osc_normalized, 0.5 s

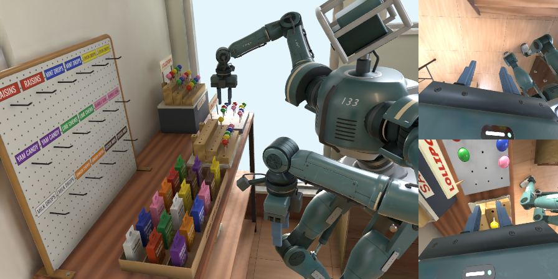R 226 -590 159, 3 -1 -100, -82 57 -3, 33. L 436 217 124, 0 0 -100, -72 -69 0, 53. Base. Camera 775 756 686, -29 -85 -44, -93 36 -9

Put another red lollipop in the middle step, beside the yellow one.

[-0.245, -0.649, -0.192, 0.025, 0.034, 0.002, 0.39, 0.000, 0.000, 0.000, 0.000, 0.000, 0.000, 0.04, 0.000, 0.000, 0.000]
